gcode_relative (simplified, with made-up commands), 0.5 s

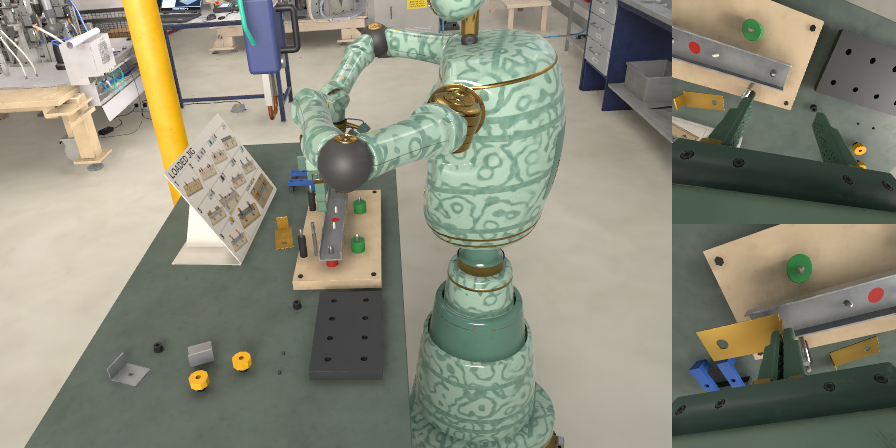R 408 -35 995, 1 0 -100, -23 97 0, 3. L 331 279 1084, 0 0 -100, -33 94 0, 72. Base. Camera -122 1354 1693, 32 -80 -50, -94 -32 -8

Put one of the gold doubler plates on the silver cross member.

T1 G91 G1 X-17.9 Y53.7 Z-11.5 A-0.1 B-0.2 C1.9 S0.2
T2 G91 G1 X0.2 Y0.0 Z-0.3
